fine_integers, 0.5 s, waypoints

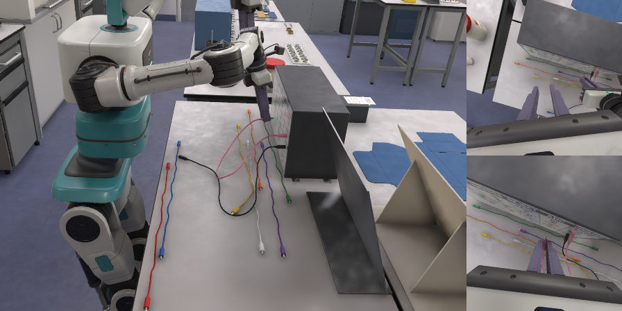R 500 60 1020, 26 6 -96, 24 -97 0, 11. L 442 239 1202, 13 6 -99, 42 -91 0, 30. Base. Camera 323 -1235 1593, 6 87 -48, 100 -3 5
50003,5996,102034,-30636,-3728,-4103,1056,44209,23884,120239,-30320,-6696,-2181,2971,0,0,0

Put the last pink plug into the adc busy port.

52646,6171,95843,-31162,-94,-4433,28,44193,23890,120237,-30332,-6687,-2174,2971,-13,-6,-2
